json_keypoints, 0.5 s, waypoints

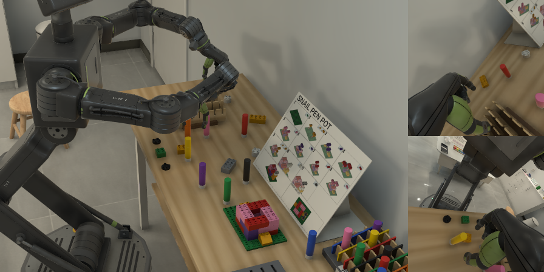R 427 8 153, 1 1 -100, -97 23 -1, 34, tips 15 13 124, 15 81 125, 6 43 74, -10 41 66, -21 39 59. L 500 281 182, -1 0 -100, -100 1 1, 50, tips 15 -3 125, 15 -92 125, 7 -44 74, -10 -41 66, -21 -39 60. Base. Camera 511 -1603 1143, -3 84 -54, 100 4 2
{"right": {"points": [426.1, 6.8, 272.5, 453.6, 1.7, 152.7, 400.6, 14.4, 152.4], "thumb": [15.0, 12.6, 124.5], "index": [14.7, 81.1, 125.4], "middle": [6.3, 43.1, 74.1], "ring": [-9.8, 40.5, 65.6], "little": [-21.4, 38.8, 59.5]}, "left": {"points": [500.9, 281.1, 302.2, 465.1, 281.3, 182.4, 535.2, 280.4, 181.9], "thumb": [15.2, -2.6, 124.7], "index": [15.0, -91.7, 125.4], "middle": [6.6, -43.8, 74.4], "ring": [-9.9, -40.6, 66.4], "little": [-21.0, -39.4, 59.9]}, "base": [0.0, 0.0, 0.000]}

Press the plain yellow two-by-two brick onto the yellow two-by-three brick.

{"right": {"points": [384.0, 57.8, 185.7, 411.6, 62.1, 65.8, 357.4, 53.8, 65.5], "thumb": [15.1, 12.3, 124.5], "index": [14.8, 81.3, 125.4], "middle": [6.3, 43.1, 74.2], "ring": [-9.9, 40.7, 65.2], "little": [-21.4, 39.4, 59.6]}, "left": {"points": [501.0, 281.2, 302.3, 465.2, 281.3, 182.5, 535.4, 280.4, 182.1], "thumb": [15.1, -2.7, 124.7], "index": [14.9, -92.6, 125.3], "middle": [6.6, -43.8, 74.5], "little": [-21.7, -39.5, 59.4]}}
